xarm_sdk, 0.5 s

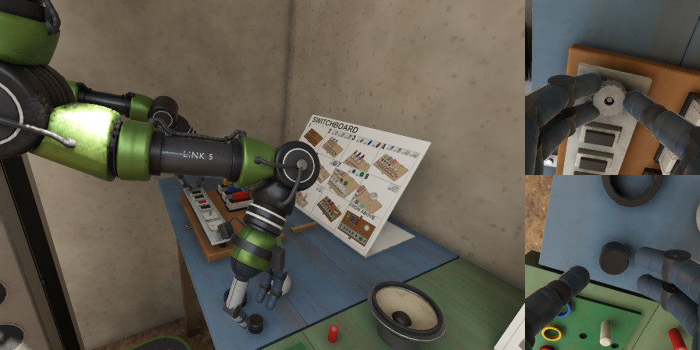R 245 -316 865, 0 0 -100, 94 34 0, 34, tips 0 -26 146, 12 25 146, -12 25 146. L 304 180 884, -1 0 -100, 100 4 -1, 15, tips 0 16 145, 12 -16 146, -12 -16 146. Base. Camera 73 -599 1226, 49 79 -36, 85 -52 3
right.set_servo_cartesian([244.6, -316.0, 865.0, -179.9, 0.2, 109.8])
right.set_gripper_position(229)
right.move_thumb(0.0, -26.0, 145.5)
right.move_index(11.5, 25.0, 146.3)
right.move_middle(-11.5, 25.2, 146.4)
left.set_servo_cartesian([303.9, 179.7, 884.2, -179.6, -0.3, 92.5])
left.set_gripper_position(104)
left.move_thumb(0.0, 16.4, 144.6)
left.move_index(11.5, -16.4, 146.3)
left.move_middle(-11.5, -15.9, 146.1)
base.move(0.0, 0.0, 0.0)

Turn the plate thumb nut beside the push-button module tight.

right.set_servo_cartesian([244.1, -316.2, 865.1, -179.9, 0.1, 109.8])
right.move_thumb(0.0, -25.3, 145.6)
right.move_index(11.5, 24.8, 146.3)
right.move_middle(-11.5, 25.3, 146.3)
left.set_servo_cartesian([303.2, 179.7, 885.1, -180.3, 0.0, 90.3])
left.set_gripper_position(157)
left.move_thumb(0.0, 19.6, 144.8)
left.move_index(11.5, -20.2, 146.5)
left.move_middle(-11.5, -20.6, 146.2)
base.move(-0.2, -0.1, 0.0)
